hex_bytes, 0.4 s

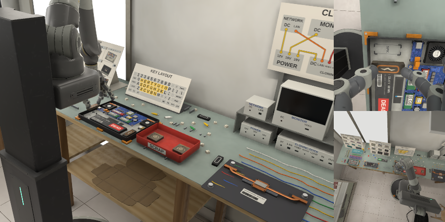R -336 674 1412, 0 100 1, 61 -1 79, 43, tips 0 -34 176, 30 105 172, 0 33 178, -30 104 172. Base. Camera 768, 2 45 89, 100 -6 0

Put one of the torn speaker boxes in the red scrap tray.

3A48917CB800800800D038008008008007C481E8008008008007BA81F800800800
